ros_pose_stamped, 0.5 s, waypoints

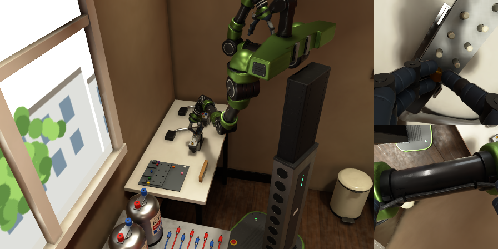R 276 -197 1626, 0 0 -100, 100 0 0, 126, tips 0 -75 146, 12 74 147, -12 74 147. L 579 24 953, -3 -3 -100, 56 83 -4, 4, tips 0 15 145, 12 -6 145, -12 -7 146. Base. Camera -663 1274 2261, 60 -56 -58, -71 -70 -5
right_pose: {position: {x: 0.2758, y: -0.1972, z: 1.6258}, orientation: {x: -0.707, y: -0.707, z: 0.001, w: 0.002}}
right_gripper: {position: 0.1261}
right_thumb: {thumb_x: 0.0000, thumb_y: -0.0748, thumb_z: 0.1456}
right_index: {index_x: 0.0115, index_y: 0.0736, index_z: 0.1467}
right_middle: {middle_x: -0.0115, middle_y: 0.0736, middle_z: 0.1467}
left_pose: {position: {x: 0.5795, y: 0.0239, z: 0.9531}, orientation: {x: -0.294, y: -0.956, z: 0.018, w: 0.009}}
left_gripper: {position: 0.0042}
left_thumb: {thumb_x: 0.0000, thumb_y: 0.0147, thumb_z: 0.1449}
left_index: {index_x: 0.0115, index_y: -0.0065, index_z: 0.1454}
left_middle: {middle_x: -0.0115, middle_y: -0.0068, middle_z: 0.1458}
base: {forward: 0.0000, left: 0.0000, turn_left: 0.000}

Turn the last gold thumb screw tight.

right_pose: {position: {x: 0.2755, y: -0.1975, z: 1.6258}, orientation: {x: -0.707, y: -0.707, z: 0.001, w: 0.001}}
left_pose: {position: {x: 0.5787, y: 0.0249, z: 0.9536}, orientation: {x: -0.506, y: -0.862, z: 0.011, w: 0.005}}
left_gripper: {position: 0.0000}
left_thumb: {thumb_x: 0.0000, thumb_y: 0.0050, thumb_z: 0.1420}
left_index: {index_x: 0.0115, index_y: -0.0021, index_z: 0.1437}
left_middle: {middle_x: -0.0115, middle_y: -0.0008, middle_z: 0.1437}
base: {forward: 0.0001, left: 0.0001, turn_left: 0.000}
